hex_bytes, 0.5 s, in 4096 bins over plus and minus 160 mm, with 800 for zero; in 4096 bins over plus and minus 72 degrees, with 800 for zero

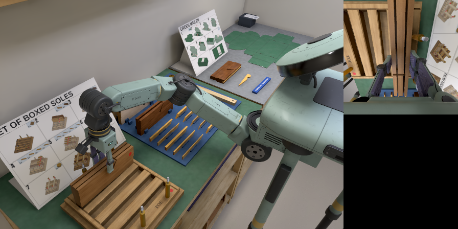R -202 690 566, -3 100 -4, -81 -1 59, 40. Base. Camera 831, 2 64 77, 100 -3 0

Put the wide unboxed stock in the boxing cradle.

7E67FB8898057EF7FDC10800800800
